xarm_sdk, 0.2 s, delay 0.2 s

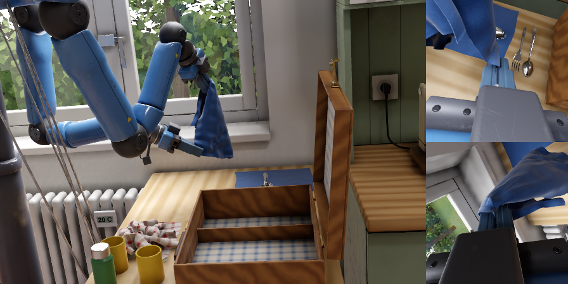R 514 -12 344, 54 29 -79, -64 -47 -61, 6. L 442 -56 167, 81 -29 -51, -37 -93 -6, 5. Base. Camera -185 -1514 659, 41 87 -28, 89 -45 -10
right.set_servo_cartesian([513.6, -11.8, 344.0, -142.5, -3.4, -56.7])
right.set_gripper_position(57)
left.set_servo_cartesian([441.6, -56.4, 166.8, -173.3, -59.0, -27.3])
left.set_gripper_position(49)
base.move(0.0, 0.0, 0.0)

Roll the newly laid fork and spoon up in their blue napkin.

right.set_servo_cartesian([523.3, -21.2, 338.9, -142.1, 1.4, -65.1])
right.set_gripper_position(2)
left.set_servo_cartesian([419.8, -17.5, 182.6, -163.2, -51.9, -45.0])
left.set_gripper_position(2)
